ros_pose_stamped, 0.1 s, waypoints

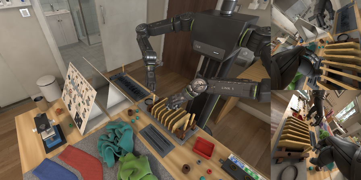R 431 -111 166, 5 3 -100, 57 82 5, 19, tips 12 24 105, 20 55 105, 5 56 106, -8 34 49, -18 33 47. L 443 72 159, 1 0 -100, -72 70 -1, 28, tips 13 -19 105, 20 -59 106, 6 -60 105, -9 -34 55, -18 -32 50. Base. Camera 917 368 734, -46 -61 -65, -79 61 -2
right_pose: {position: {x: 0.4314, y: -0.1105, z: 0.1660}, orientation: {x: 0.299, y: 0.954, z: 0.021, w: 0.022}}
right_gripper: {position: 0.0192}
right_thumb: {thumb_x: 0.0122, thumb_y: 0.0235, thumb_z: 0.1046}
right_index: {index_x: 0.0202, index_y: 0.0549, index_z: 0.1052}
right_middle: {middle_x: 0.0053, middle_y: 0.0556, middle_z: 0.1057}
right_ring: {ring_x: -0.0084, ring_y: 0.0340, ring_z: 0.0491}
right_little: {little_x: -0.0183, little_y: 0.0333, little_z: 0.0468}
left_pose: {position: {x: 0.4432, y: 0.0717, z: 0.1587}, orientation: {x: -0.390, y: 0.921, z: -0.001, w: 0.003}}
left_gripper: {position: 0.0282}
left_thumb: {thumb_x: 0.0127, thumb_y: -0.0188, thumb_z: 0.1047}
left_index: {index_x: 0.0196, index_y: -0.0594, index_z: 0.1058}
left_middle: {middle_x: 0.0056, middle_y: -0.0598, middle_z: 0.1052}
left_ring: {ring_x: -0.0087, ring_y: -0.0338, ring_z: 0.0550}
left_little: {little_x: -0.0181, little_y: -0.0324, little_z: 0.0498}
base: {forward: 0.0000, left: 0.0000, turn_left: 0.000}

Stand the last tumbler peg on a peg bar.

right_pose: {position: {x: 0.4140, y: -0.1983, z: 0.1560}, orientation: {x: 0.295, y: 0.955, z: 0.027, w: 0.019}}
right_gripper: {position: 0.0203}
right_thumb: {thumb_x: 0.0124, thumb_y: 0.0226, thumb_z: 0.1046}
right_index: {index_x: 0.0202, index_y: 0.0557, index_z: 0.1053}
right_ring: {ring_x: -0.0084, ring_y: 0.0337, ring_z: 0.0539}
right_little: {little_x: -0.0183, little_y: 0.0333, little_z: 0.0480}
left_pose: {position: {x: 0.4424, y: 0.0710, z: 0.1595}, orientation: {x: -0.389, y: 0.921, z: 0.001, w: 0.003}}
left_gripper: {position: 0.0280}
left_thumb: {thumb_x: 0.0128, thumb_y: -0.0186, thumb_z: 0.1047}
left_middle: {middle_x: 0.0056, middle_y: -0.0592, middle_z: 0.1052}
left_ring: {ring_x: -0.0088, ring_y: -0.0337, ring_z: 0.0544}
left_little: {little_x: -0.0178, little_y: -0.0324, little_z: 0.0498}
base: {forward: 0.0000, left: 0.0006, turn_left: 0.000}
